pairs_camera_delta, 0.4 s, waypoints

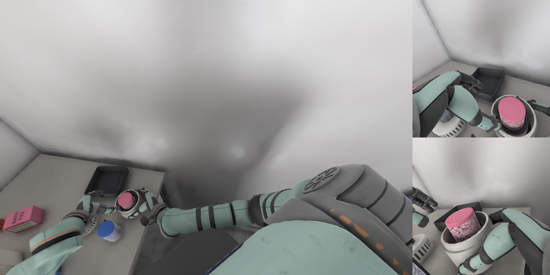R -280 254 612, -91 32 25, -8 -74 66, 81, tips 12 -9 104, 18 86 105, 4 85 106. L -332 216 535, 28 29 92, 78 48 -39, 66, tips 13 0 105, 18 -78 105, 3 -79 106. Base. Camera 1460, 3 -67 -75

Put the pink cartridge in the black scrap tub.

R: position x=+0 y=+0 z=+0 rotation rx=+0.1 ry=+0.1 rz=+0.0 grip=-14 thumb thumb_x=-1 thumb_y=+45 thumb_z=-1 index index_x=+0 index_y=-23 index_z=+3 middle middle_x=-1 middle_y=-22 middle_z=-1 | L: position x=+34 y=-1 z=+19 rotation rx=+6.0 ry=+2.7 rz=-4.8 grip=+1 thumb thumb_x=+0 thumb_y=+0 thumb_z=+0 index index_x=+0 index_y=+0 index_z=+0 middle middle_x=+0 middle_y=+0 middle_z=+0 | base forward=+0 left=+0 turn_left=+0.0
